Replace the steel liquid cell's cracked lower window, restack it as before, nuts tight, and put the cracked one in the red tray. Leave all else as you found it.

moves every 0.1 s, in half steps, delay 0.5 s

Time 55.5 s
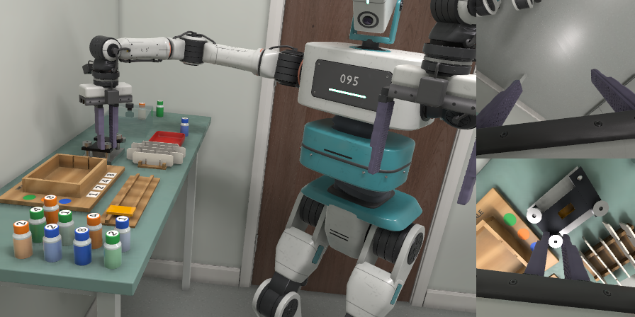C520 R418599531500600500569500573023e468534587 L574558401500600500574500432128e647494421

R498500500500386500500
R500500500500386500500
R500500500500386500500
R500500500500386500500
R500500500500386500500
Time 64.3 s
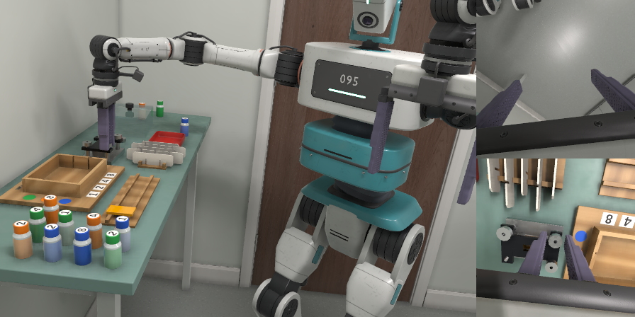C520 R418599531500600500494500400033e468534587 L574558401500600500574500432128e647494421

R500500500500616500500
R498500500500616500500
R500502500500616500500
R500500500500616500500
R500498500500616500500
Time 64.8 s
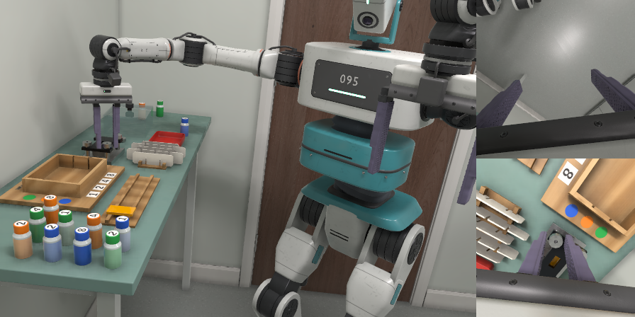C520 R418599531500600500404500472033e468535586 L574558401500600500574500432128e647494421

R500500500500618500500e500494500
R500502500502618500500
R500500500502616500500
R500500500500616500500
R500500500500616502500
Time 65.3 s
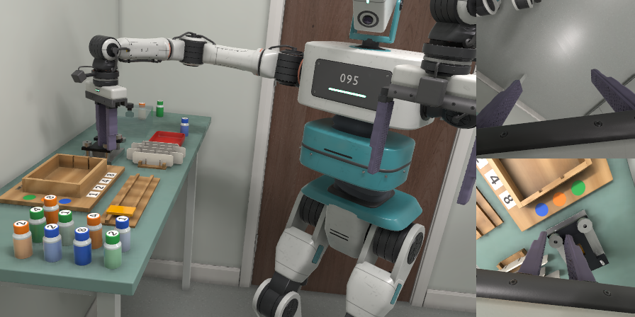C520 R418599531500600500433500574033e468534586 L574558401500600500574500432128e647494421

R500500500502616500500
R500500500500616500500e498494496
R500500500500616500500
R500498500500614500500
R500500500500600500500
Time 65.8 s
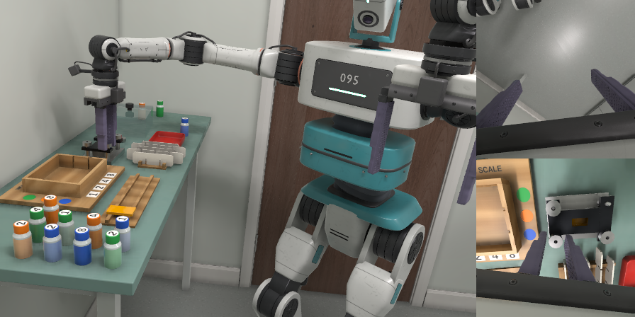C520 R418599531500600500538500593033e468534586 L574558401500600500574500432128e647494421

R500500500500578500467
R500500500500546500500
R500500500500518500500
hold
hold
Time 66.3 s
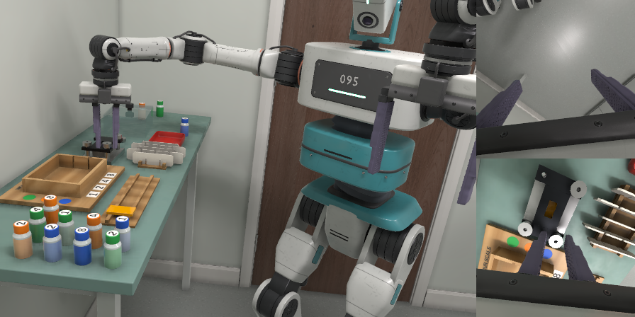C520 R418599531500600500598500518033e468534586 L574558401500600500574500432128e647494421

hold
hold
hold
R500500500500452500500
R500500500500404500500
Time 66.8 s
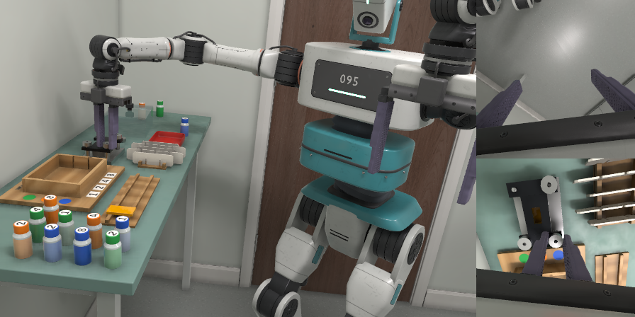C520 R418599531500600500595500469024e468534587 L574558401500600500574500432128e647494421

R500500500500388500500
R500500500500386500500e502494502
R500500500500386500500
R500500500500386500500
R500500500500386500500
R500500500500386500500
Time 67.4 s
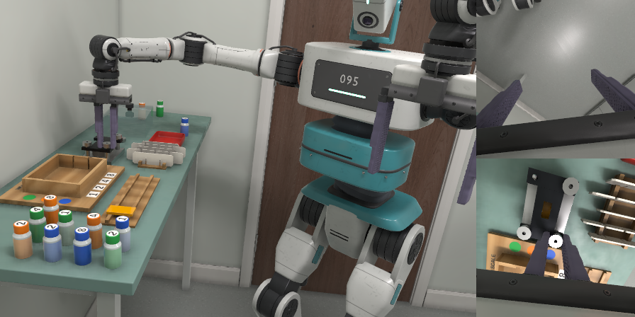C520 R418599531500600500599500516023e468534587 L574558401500600500574500432128e647494421

R500500500500388500500
R498500500500388500500
R498500500500386500500e500494498
R498500500500386500500
R500500500500386500500
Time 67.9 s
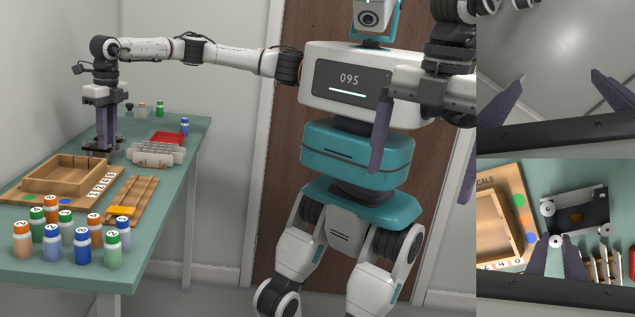C520 R418599531500600500531500595023e468534587 L574558401500600500574500432128e647494421

R500500500500386500500
R500500500500386500500
R500500500500386500500
R500500500500386498500
R500500498500386498500
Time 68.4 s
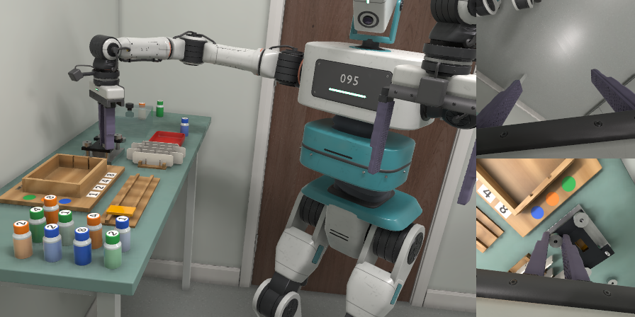C520 R418599531500600500431500572023e468534586 L574558401500600500574500432128e647494421

R500500498500386500500e498494496
R500500500500388500500
R500500500500388498500
R500500500500386500500
R500500500500386500500
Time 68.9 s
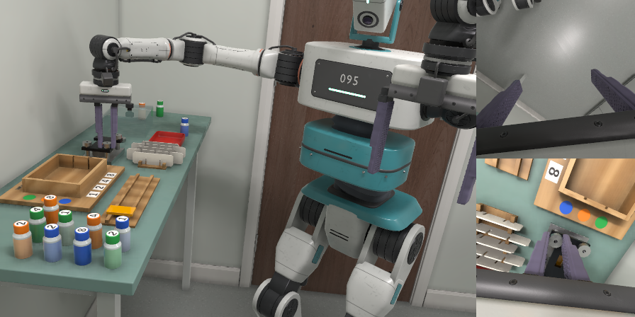C520 R418599531500600500404500471023e468535587 L574558401500600500574500432128e647494421

R500500500500394500510
R500500500500434500500
hold
hold
R500500500500508500500
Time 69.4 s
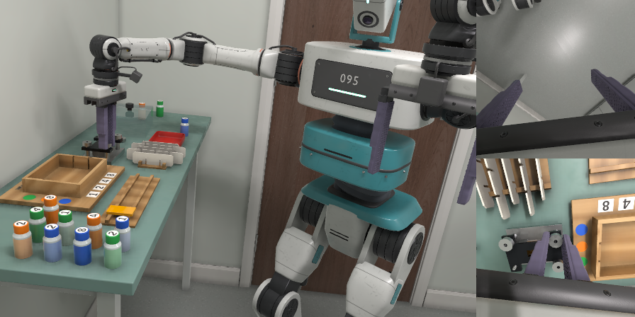C520 R418599531500600500470500404023e468534587 L574558401500600500574500432128e647494421

R500500500500550500500
R500500500500594500500e500490498
R500500500500612500500
R500498500500616500500
R502500500500618500500
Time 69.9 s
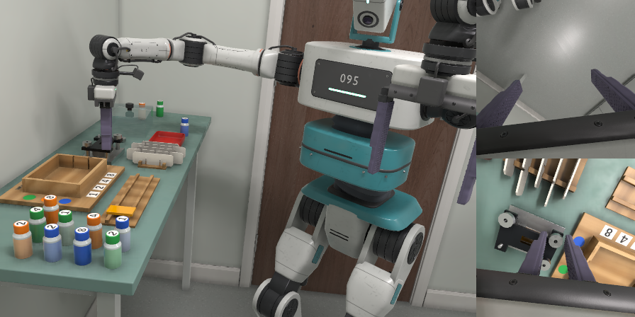C520 R418599531500600500520500402033e468535587 L574558401500600500574500432128e647494421

R500500500500618500500
R500500500500616500500
R500500500500616500500
R500500500500616500500
R500500500500616500500
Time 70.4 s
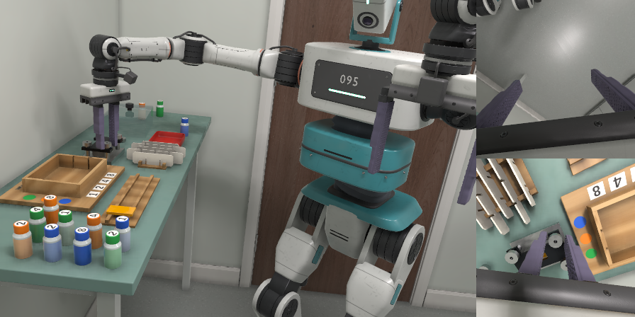C520 R418599531500600500434500425033e468534586 L574558401500600500574500432128e647494421

R500500500500616500500e500494500
R500500500500618500500
R500500500500618500500
R500502500502616500500
R500500500502616500500
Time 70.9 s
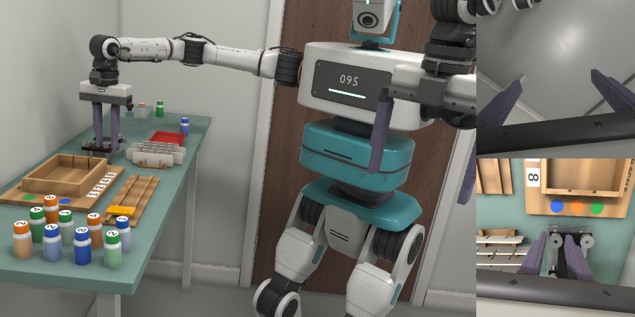C520 R418599531500600500401500516033e468535586 L574558401500600500574500432128e647494421

R500500500500616502500
R500500500500616502500e502496504
R500500500500616500500
R500500500500616500500
R500500500500618500500
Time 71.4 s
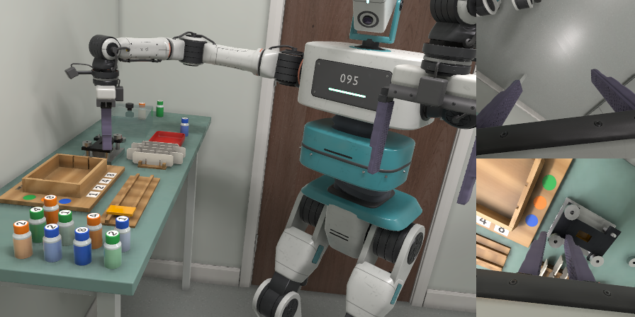C520 R418599531500600500482500598033e468534586 L574558401500600500574500432128e647494421

R500500500500618500500
R500500500500614500500e498494496
R500500500500598500500
R500498500500578500467
R500500502500546500500
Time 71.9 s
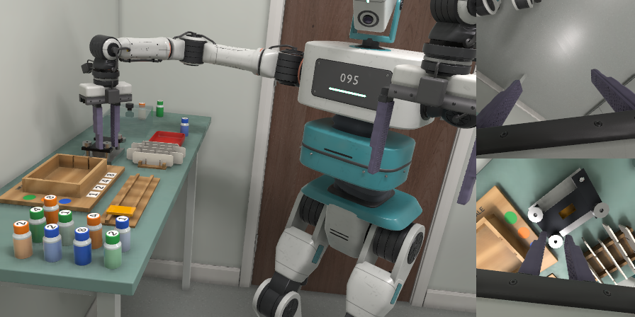C520 R418599531500600500574500568033e468534587 L574558401500600500574500432128e647494421

R500500500500518500500
hold
hold
hold
hold
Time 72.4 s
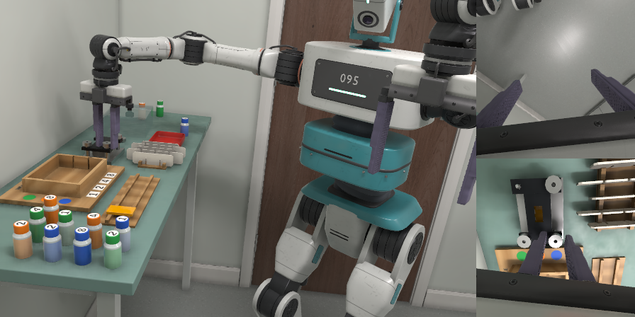C520 R418599531500600500597500477033e468534587 L574558401500600500574500432128e647494421

R500500500500450500500
R500500500500402500500
R500500500500388500500
R500500500500388500500
R500500500500386500500e500496500
R500500500500386498500
R500500500500386500500
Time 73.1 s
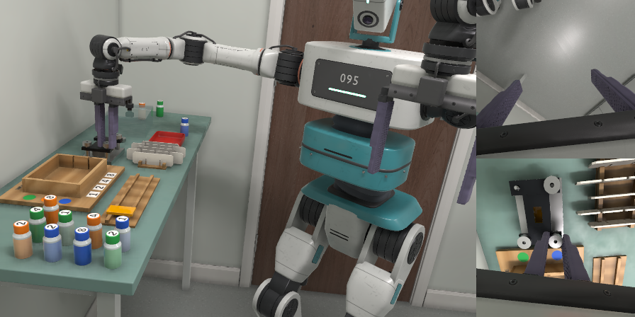C520 R418599531500600500597500474023e468534587 L574558401500600500574500432128e647494421

R500500500500386500500
R500500500500388500500
R500500500500388500500
R500500500500386500500e500494498
R500500500500386500500
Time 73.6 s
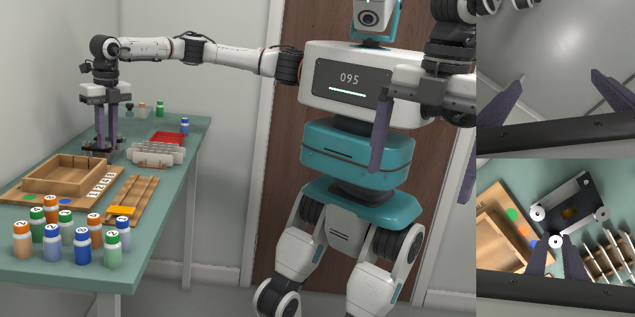C520 R418599531500600500560500580023e468534587 L574558402500600500574500432128e647493421

R500500500500386500500
R500500500500386500500
R500500500500386500500
R500500500500386500500
R500500500500386500500
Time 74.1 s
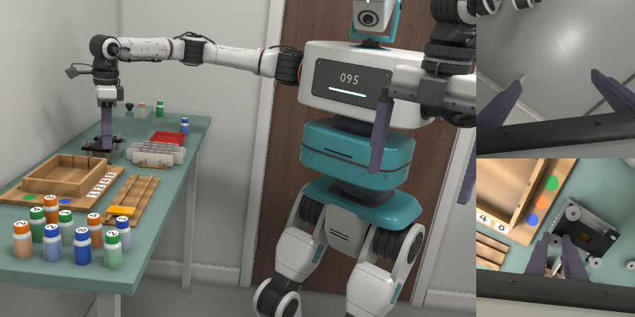C520 R418599531500600500457500590023e468534587 L574558401500600500574500432128e647494421

R500500500500388500500e500498500
R500500500500388500500
R500500500500386500500
R500500500500386500500
R500500500500386500500
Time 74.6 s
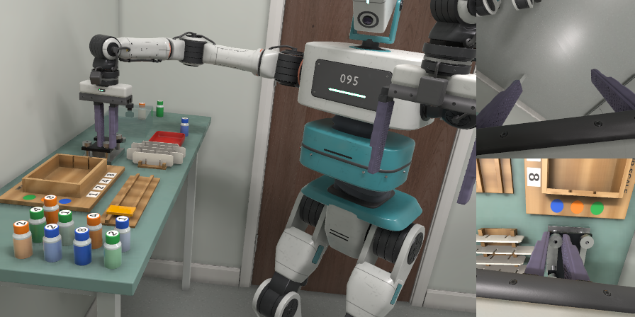C520 R418599531500600500400500504023e468534586 L574558401500600500574500432128e647494421

R500498500500386500500e498494496
R500496500500394500500
R500496500500436500500
R500500500500478500500
hold
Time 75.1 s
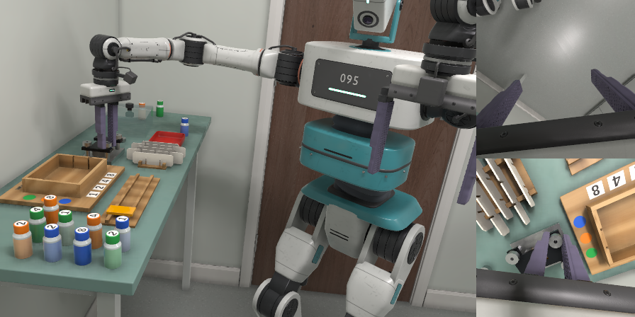C520 R418599531500600500441500419023e468535587 L574558401500600500574500432128e647494421

R500500500
R500498500
R500490500
R500482504500504500500
R504478526500522500500
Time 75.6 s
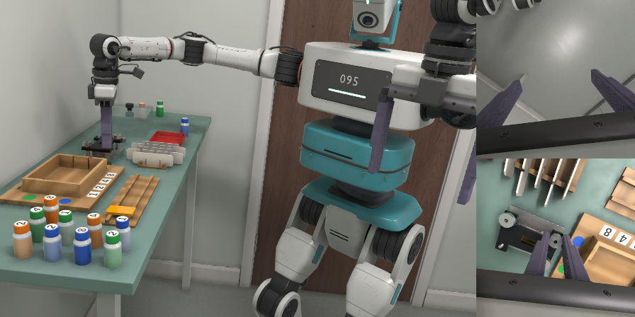C520 R418598531500600500521500402023e468534587 L574558401500600500574500432128e647494421

R510478553500546500500
R516484580500578500500
R520492600500602498500
R519496610500612498500
R519498610500616498500
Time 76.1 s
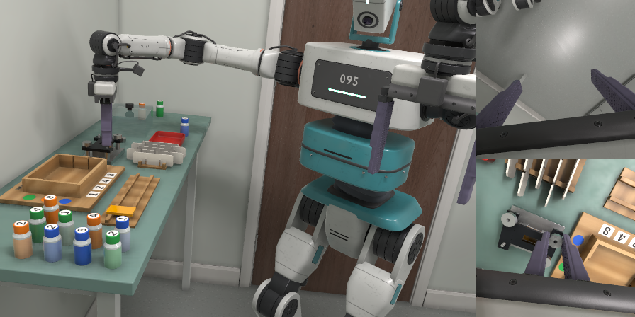C520 R418596531500600500520500402023e468534587 L574558401500600500574500432128e647494421

R520500604502616500500
R518504596502614498500
R516524580500614498500
R511544563500614500500
R507558539502614500500
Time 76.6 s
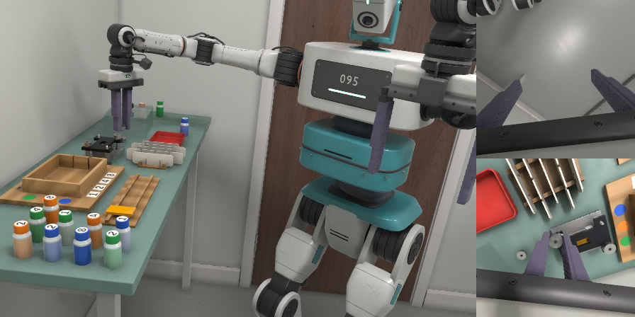C520 R422593554500600500445500416023e476536605 L574558401500600500574500432128e647494421

R504562520502610500500e513508511 Le500500498
R501550508500588500500
R498532502500562502500
R500524500500532500500
R500518498500510500511
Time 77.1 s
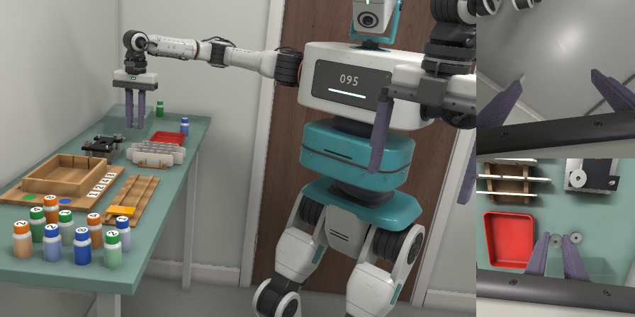C520 R427599579500600500403500523023e488539620 L574558402500600500574500432128e647494421

R500510500
hold
R500500500
hold
hold
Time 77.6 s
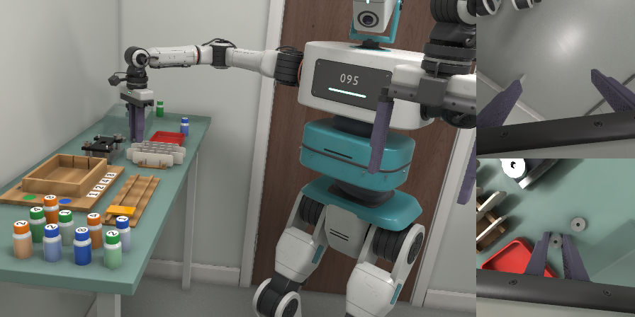C520 R427610581500600500433500574023e490540622 L574558401500600500574500432128e647494421

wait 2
R500484500
R500466500500508500500
R498454496500546500500
R497448490500588500500
R494444479500608500500
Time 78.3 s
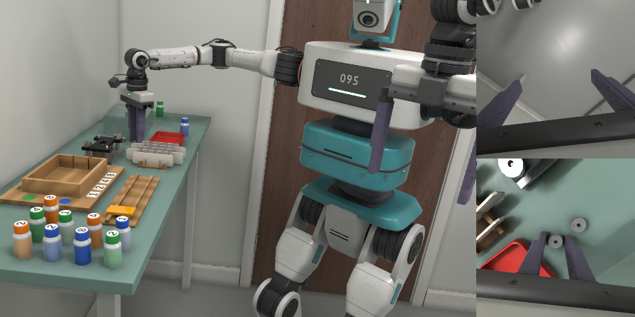C520 R427611581500600500433500574034e490539622 L574558401500600500574500432128e647494421

R490446469500614500500
R489464459502616500500
R486484451502616498500
R481494438500616500500
R480498430500614500500
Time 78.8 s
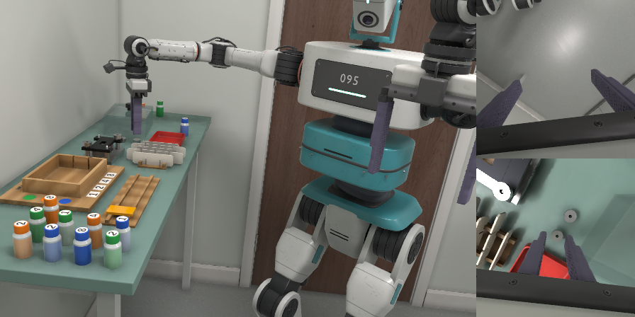C520 R427600579500600500473500596034e489539621 L574558401500600500574500432128e647494421

R481502432500614500500e468490451
R483504442500616500500e473486458 Le500496500
R487504459500614502500
R492502473500604502500
R497502488500564500500
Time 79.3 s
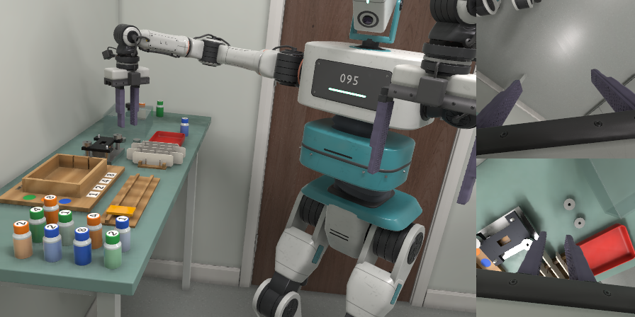C520 R422593565500600500574500567034e482537613 L574558401500600500574500432128e647494421

hold
hold
hold
R500500500500500500500
hold
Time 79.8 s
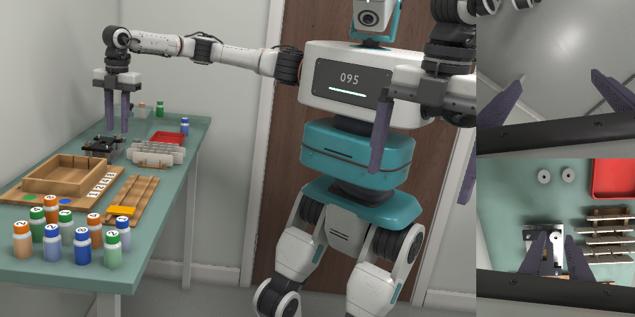C520 R419594554500600500598500478034e475535603 L574558401500600500574500432128e647494421

hold
R500514502
R500528500
R500526500
R500514500500500500466
R500508500
hold
R500502500
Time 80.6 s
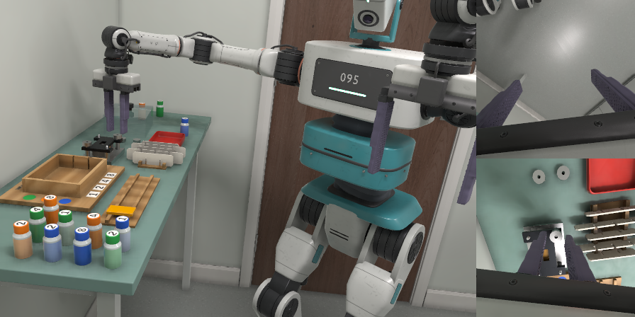C520 R419595553500600500595500469034e475535603 L574558401500600500574500432128e647494421

hold
hold
hold
hold
R500500500500452500500
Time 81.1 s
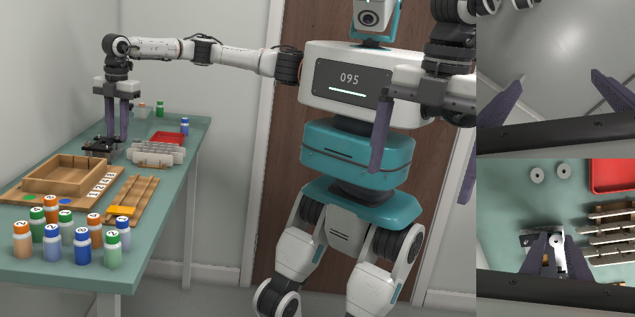C520 R419599553500600500595500469024e475536603 L574558401500600500574500432128e647494421

R500500500500404500500
R500500500500388500500
R500500500500386500500
R500500500498386500500
R498500500498388500500
R498500500500388500500
R498500500500386500500e500494500 Le500500502
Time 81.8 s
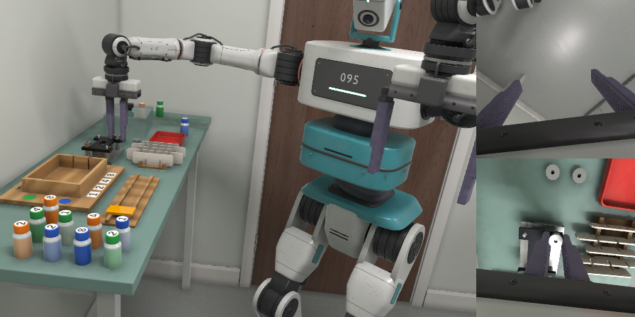C520 R419599553500600500600500505023e475536603 L574558401500600500574500432128e647494421

R498500500500386500500
R498500500500386500500
R498500500500386500500
R498500500500386500500
R498500500500386500500
